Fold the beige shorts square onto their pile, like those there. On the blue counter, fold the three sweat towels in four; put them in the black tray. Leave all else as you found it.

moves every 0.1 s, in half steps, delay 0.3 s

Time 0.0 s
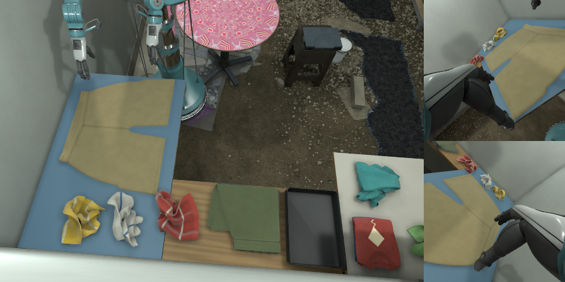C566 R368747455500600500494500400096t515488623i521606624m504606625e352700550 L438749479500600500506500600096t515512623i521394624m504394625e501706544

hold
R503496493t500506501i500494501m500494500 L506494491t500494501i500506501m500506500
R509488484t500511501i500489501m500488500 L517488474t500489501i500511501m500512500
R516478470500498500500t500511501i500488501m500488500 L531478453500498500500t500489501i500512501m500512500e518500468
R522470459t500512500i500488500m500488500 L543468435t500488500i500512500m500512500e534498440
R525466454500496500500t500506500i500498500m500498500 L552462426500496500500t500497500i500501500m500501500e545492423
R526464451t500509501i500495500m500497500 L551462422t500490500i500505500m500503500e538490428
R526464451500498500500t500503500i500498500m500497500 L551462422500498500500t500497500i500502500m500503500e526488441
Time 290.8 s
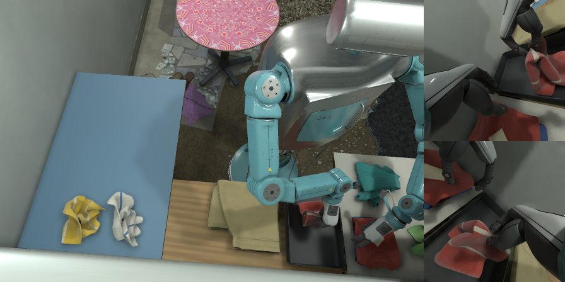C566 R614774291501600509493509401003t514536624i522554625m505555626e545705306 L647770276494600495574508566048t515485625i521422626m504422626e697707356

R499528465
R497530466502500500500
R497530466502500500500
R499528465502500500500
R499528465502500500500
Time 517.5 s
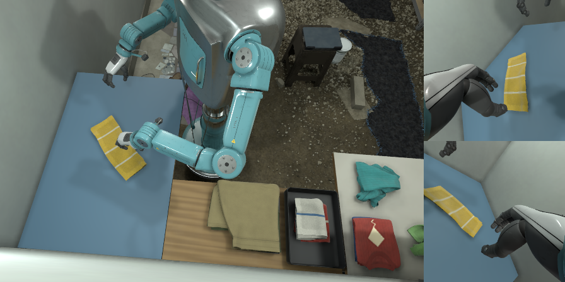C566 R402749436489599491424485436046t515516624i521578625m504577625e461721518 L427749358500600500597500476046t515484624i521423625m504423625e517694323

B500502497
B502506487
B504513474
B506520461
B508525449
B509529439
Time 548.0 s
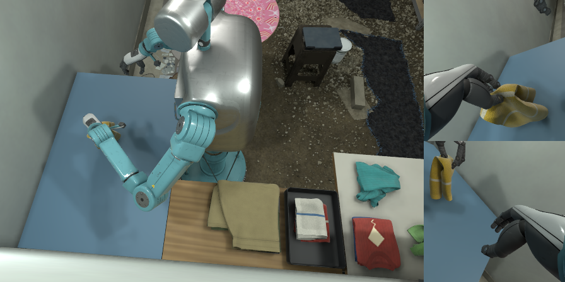C566 R414757456484599498402484488046t515516624i521578625m504577625e503744491 L381760387482597517571524434005t517463624i527445626m503442626e451730307

R496482501500502502500 L500458531500484500500
R496482501500502502500 L504458530500480500500
R498482500500502502500 L507460531500478500500
R498482502498502502500 L511462532500476500500t503470486
R498482502498502502500 L515464534500476500500
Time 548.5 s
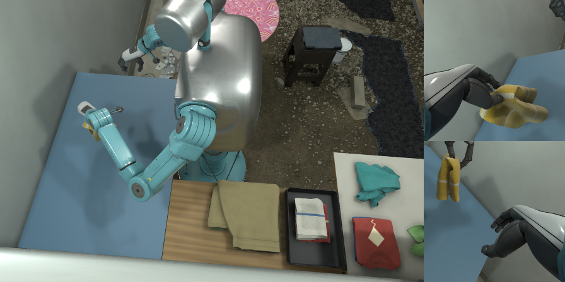C566 R413751457482598498402482490046t515516624i521578625m504577625e501744491 L380748395480597514580525445005t516463624i527445626m503442626e447731316

R497482503500502502500 L517464533500478502500
R496484501500502502500 L519466533500478502500m502512494
R498488500500502502500 L518474527500482500500
R500490500 L516482519500486500500
L510490508
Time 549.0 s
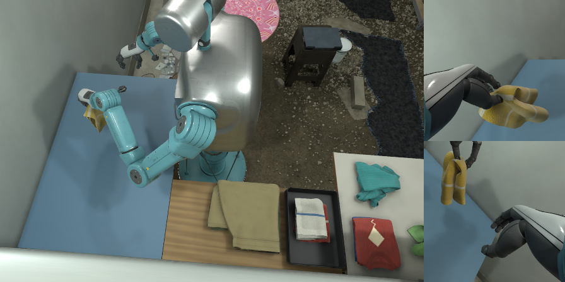C566 R412747457480598498402480492046t515516624i521578625m504577625e498744491 L384738404477597510589526463005t515463624i527445625m504441626e444733330

L503496503
hold
hold
hold
hold
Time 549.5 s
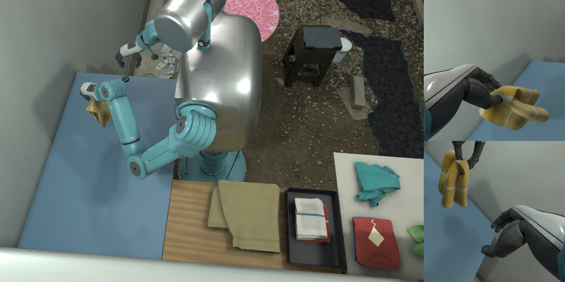C566 R412746457480598499402480492046t515516624i521578625m504577625e498744490 L385737406476597509591525467005t515463624i527445625m505441626e443733334

hold
hold
hold
hold
B500500501
